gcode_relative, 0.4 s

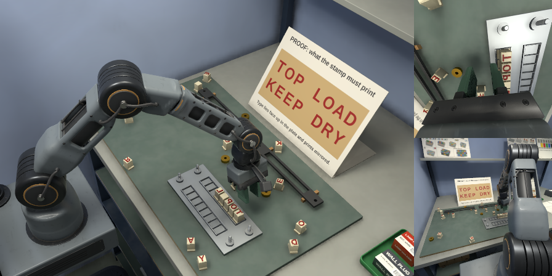R 527 -209 81, 0 -20 -98, -100 -4 1, 30. Base. Camera -12 -851 1070, 39 62 -69, 84 -54 0

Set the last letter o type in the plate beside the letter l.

G91 G1 X53.2 Y-88.6 Z0.0 A8.7 B-0.5 C2.7 S29.9
